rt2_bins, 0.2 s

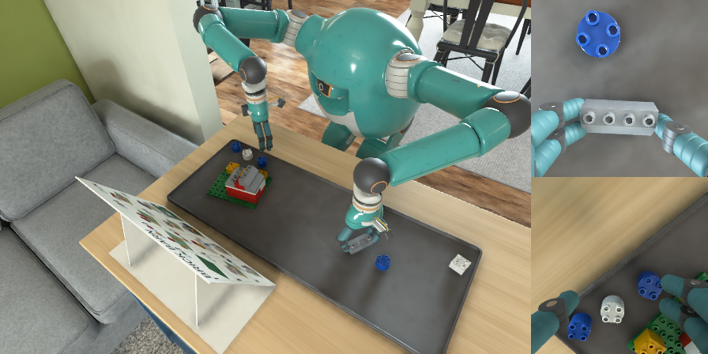R 450 -8 79, 0 0 -100, 38 92 0, 73, tips 0 -46 146, 12 45 146, -12 44 146. L 489 422 29, 0 1 -100, 97 -24 0, 57, tips 0 37 145, 12 -37 146, -12 -37 146. Base. Camera 921 679 775, -39 -57 -72, -77 63 -8

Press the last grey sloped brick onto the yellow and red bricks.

0 128 128 128 128 128 128 108 128 128 128 128 128 128 128 128 128 129 125 143 128 129 129 169 128 128 128 128 128 128 128 128 128 128 128 128
